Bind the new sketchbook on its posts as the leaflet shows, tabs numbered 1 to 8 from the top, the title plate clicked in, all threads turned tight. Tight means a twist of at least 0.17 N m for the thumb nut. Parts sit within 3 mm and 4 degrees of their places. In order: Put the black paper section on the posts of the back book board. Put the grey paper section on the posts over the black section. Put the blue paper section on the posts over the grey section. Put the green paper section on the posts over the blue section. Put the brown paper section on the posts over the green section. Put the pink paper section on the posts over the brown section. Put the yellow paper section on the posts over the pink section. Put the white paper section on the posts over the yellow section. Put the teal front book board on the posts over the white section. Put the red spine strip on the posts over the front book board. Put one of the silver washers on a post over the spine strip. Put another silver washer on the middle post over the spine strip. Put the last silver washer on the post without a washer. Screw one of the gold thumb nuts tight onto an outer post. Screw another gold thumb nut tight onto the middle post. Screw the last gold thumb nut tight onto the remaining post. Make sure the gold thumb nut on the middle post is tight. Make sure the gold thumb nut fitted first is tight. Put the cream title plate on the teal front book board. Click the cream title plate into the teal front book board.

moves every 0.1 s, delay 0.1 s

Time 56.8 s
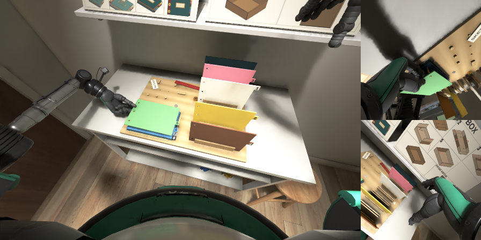C557 R566527327500600499502501600096t515488623i521606624m504606625r487607622l472604602e622519253 L442615348596510474510401499000t515459623i524448625m506447625r490457556l478458551e395565276 E501552

hold
hold
hold
L500500500501500503500
L500500500501500506500
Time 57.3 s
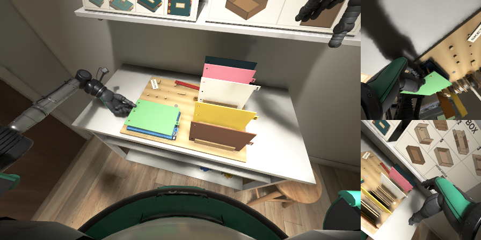C557 R566527327500600499502501600096t515488623i521606624m504606625r487607622l472604602e622519253 L442615348596512474512401498000t515459623i524448625m506447625r490457556l478458551e394564276 E501552

L500501499503500511500
L501501499504500515500
L501501499504500517500e490488497
L501501500504500518500
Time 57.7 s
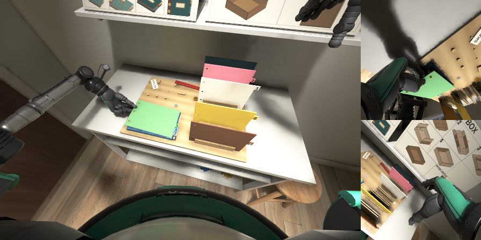C557 R566527327500600499502501600096t515488623i521606624m504606625r487607622l472604602e622519253 L442616348593529475528404494000t515459623i524448625m506447625r490457556l478458551e392562275 E501552

L502502499504499518500
L502502499504499517500
L501501500504500513500t507458471i493526484m498526482
L501501500503500509500
